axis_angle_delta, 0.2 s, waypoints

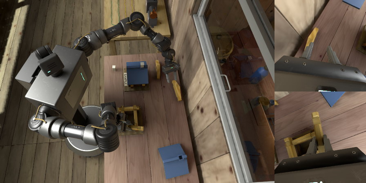R 477 -69 145, 55 11 -83, 19 -98 0, 22. L 664 362 146, 37 -47 -80, -78 -62 1, 47. Base. Camera 617 -417 1428, -12 43 -90, 96 29 1

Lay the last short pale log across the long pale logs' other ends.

right position: -2.2 1.8 -1.3; rotation: 0.00 0.00 1.00 8.5; gripper: 0.0
left position: 3.0 2.9 -1.8; rotation: -0.18 -0.10 -0.98 8.7
base: 0.0 0.0 0.0
